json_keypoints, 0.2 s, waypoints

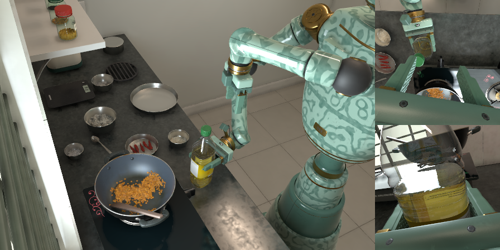R 528 -159 124, 98 22 0, 22 -98 0, 72. L 457 -107 411, 0 0 -100, 20 98 0, 66. Camera 1022 610 1107, -37 -65 -66, -89 45 5
{"right": {"points": [411.2, -184.8, 124.0, 518.4, -114.2, 124.2, 538.2, -203.6, 124.2]}, "left": {"points": [457.2, -106.9, 531.2, 465.2, -64.4, 411.3, 448.3, -148.7, 411.1]}}

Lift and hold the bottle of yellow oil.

{"right": {"points": [411.2, -184.4, 148.4, 519.0, -116.6, 148.5, 537.6, -200.0, 148.5]}, "left": {"points": [458.2, -106.9, 530.6, 466.1, -64.8, 410.6, 449.7, -149.2, 410.7]}}
